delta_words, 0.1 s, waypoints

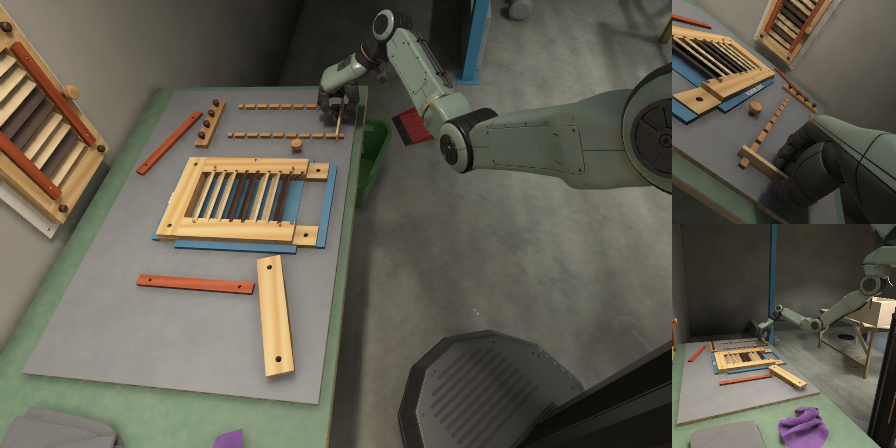R -57 704 863, -5 100 1, -99 -5 12, 13, tips 20 40 149, 31 72 150, 8 72 150, -13 48 80. Base. Camera 746, -8 81 58, 100 10 0

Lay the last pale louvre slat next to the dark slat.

R near 1 tipaway 0 close 5t500505500i500497500m500497500r500500500 B498500499
